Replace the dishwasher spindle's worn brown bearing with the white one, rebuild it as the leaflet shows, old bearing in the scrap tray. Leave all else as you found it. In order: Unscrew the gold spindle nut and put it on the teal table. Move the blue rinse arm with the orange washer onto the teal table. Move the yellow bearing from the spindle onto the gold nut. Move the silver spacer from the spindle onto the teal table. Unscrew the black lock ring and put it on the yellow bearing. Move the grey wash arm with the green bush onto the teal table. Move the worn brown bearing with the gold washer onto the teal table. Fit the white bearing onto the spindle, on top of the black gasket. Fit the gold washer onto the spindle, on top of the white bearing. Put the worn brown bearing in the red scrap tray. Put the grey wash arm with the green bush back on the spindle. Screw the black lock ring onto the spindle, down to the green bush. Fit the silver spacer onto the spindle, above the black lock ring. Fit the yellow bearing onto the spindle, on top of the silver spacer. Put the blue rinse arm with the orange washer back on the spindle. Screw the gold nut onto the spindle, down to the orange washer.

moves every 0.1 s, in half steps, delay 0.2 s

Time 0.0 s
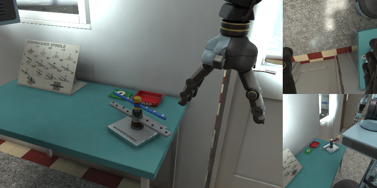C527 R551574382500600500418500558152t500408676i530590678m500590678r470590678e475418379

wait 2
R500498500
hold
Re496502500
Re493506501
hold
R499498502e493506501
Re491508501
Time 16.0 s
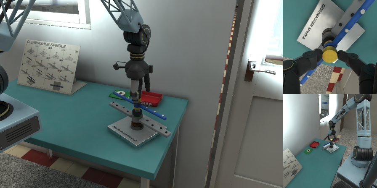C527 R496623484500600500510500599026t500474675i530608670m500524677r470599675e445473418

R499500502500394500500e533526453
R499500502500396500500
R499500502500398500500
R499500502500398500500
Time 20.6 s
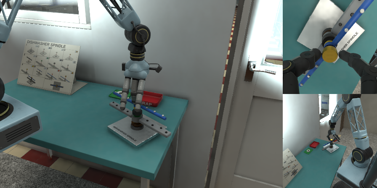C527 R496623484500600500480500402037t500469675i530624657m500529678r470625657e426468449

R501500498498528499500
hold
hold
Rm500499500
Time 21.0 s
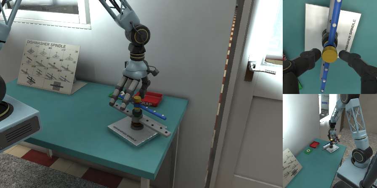C527 R496623484500600500438500422037t500469675i530624657m500529678r470625657e424469453

R500500500500498500500t500504500m500495500
hold
R500500500500498500500m500495500
Rt500499500m500499499
R500498500500492500500t500509498i500497503m500485495r500497503
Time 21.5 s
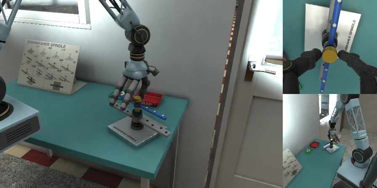C527 R496623484500600500438500421032t500471675i530624657m500526678r470625657e424469453

R500500500500460500500t500519493i500493506m500470487r500493506
R500500500500424500500t500526489i500493506m500461481r500493506
R502498501502404501500i500492506r500492506
R500498500502400501500t500525490i500492506m500462482r500492506
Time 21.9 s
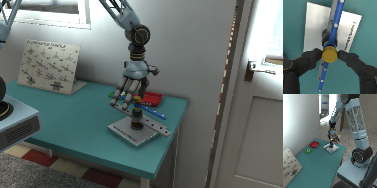C527 R496623484500600500447500415028t500473675i530622659m500524677r470622659e425469452

R500498500500400500500i500492506r500492506e520498463
R500498500500398500500i500492505r500492505
R500498500502400501500i500492505r500492505
R500498500502400501500i500492505r500492505
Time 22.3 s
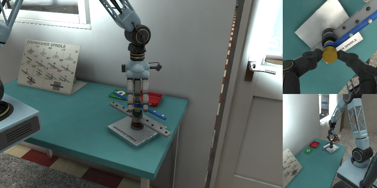C527 R496623484500600500514500401026t500474675i530613667m500523677r470613667e428468446

R500498500500400500500i500492505r500492505
R500498500500400500500i500492504r500493504
R500498500502400501500
R500498500502400501500e523504462
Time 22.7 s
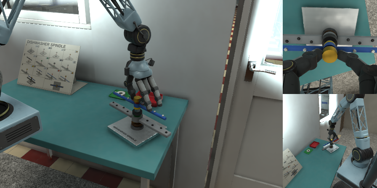C527 R496623484500600500575499434026t500474675i530603672m500523677r470603672e432468440

R500498500500400500500i500496501r500498501
R500498500499400502500
R500498500499400502500
R500498500501398503500
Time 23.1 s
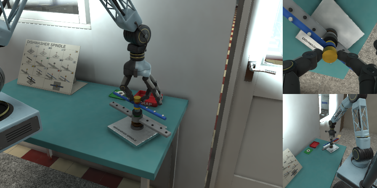C527 R496623484501600500600499500026t500474675i530597675m500523677r470599675e436469433

R500498500502398501500e524510458
R500498500500396500500
R500498500500396500500
R499498502499394502500
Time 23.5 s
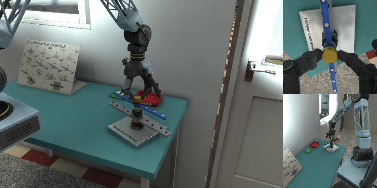C527 R496623484500600500575500566026t500474675i530594676m500523677r470598675e440471427

R500498500499394502500e531516457
R500498500500396500500
R500498500500396500500
R500498500500396500500
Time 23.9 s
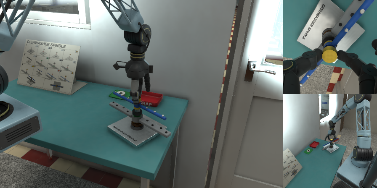C527 R496623484500600500510500599026t500474675i530594676m500523677r470598675e445473419

R500500500499394502500e533526453
R500498500500394500500
R500498500500396500500
R499498502500396500500e535532454
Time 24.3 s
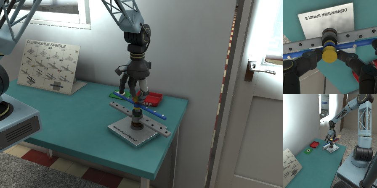C527 R496623484500600500448500586026t500474675i530594676m500523677r470598675e451477410

R499500502500398500500
R500500500500402500500
R500498500500432500500
R500498500500470500500
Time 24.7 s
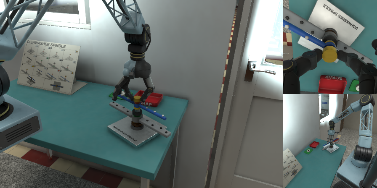C527 R496623484500600500402500519026t500474675i530594676m500523677r470598675e458484400

R499498502500494500500
hold
hold
Rt500515495m500476491
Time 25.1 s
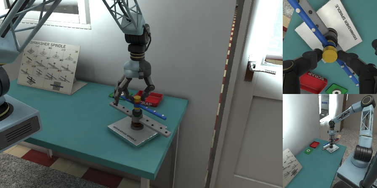C527 R496623484500600500401500488026t500474675i530594676m500523677r470598675e461487397

Rt500503499m500496499
R500500500t500499500m500501500
R500500500500508500500
R500500500500540500500t500499500
R500500500500576500500t500499500m500500499e476474531
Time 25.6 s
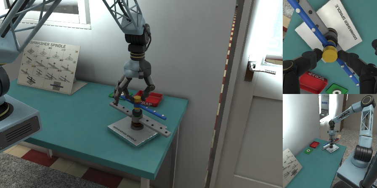C527 R496623484500600500401500489030t500472675i530594676m500526678r470598675e461487397

R498500499500598500500t500497500i500504498m500502500r500503498
R500500500500604500500m500502500
R500498500498606499500e468470545
R500498500498606499500i500511495r500510494
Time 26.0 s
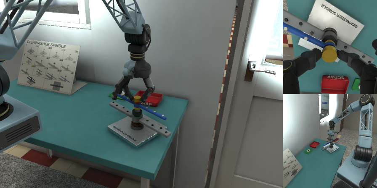C527 R496623484500600500409500541033t500470675i530596675m500527678r470599675e456482402

R501500498500606500500i500517490m500501500r500515491
R498500499500604500500i500518489r500516490
R498500499500604500500i500516489m500501500r500514490
R500498500500604500500i500512492r500510492e473482538
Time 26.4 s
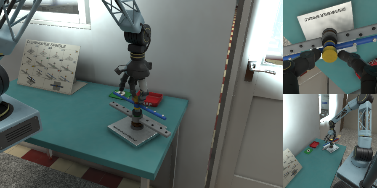C527 R496623484500600500462500592036t500469675i530609668m500528678r470611668e450476412

R500498500500606500500i500507494r500507494
R500498500500606500500i500503497
R500500500500604500500i500502498r500502498
R500500500498604499500e479490534
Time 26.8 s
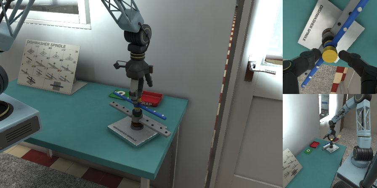C527 R496623484500600500535500594037t500469675i530622659m500529678r470623659e444472420

R500500500498604499500i500505496r500501499
R500500500500602500500i500505496
R498498499500600500500i500503497
R498500499500600500500i500501499
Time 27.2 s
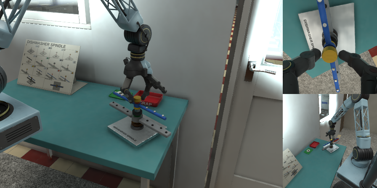C527 R496623484500600500589500545037t500469675i530623659m500529678r470624657e439470428

R499500502500600500500i500501499
R500500500500600500500
R500498500498600499500e482496527
R500498500498598499500
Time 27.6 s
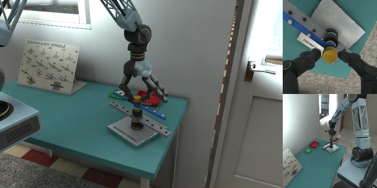C527 R496623484499600500597501476037t500469675i530623659m500529678r470625657e435469435

R500500500500598500500
R500500500500600500500
R500500500498600499500
R499500502498600499500
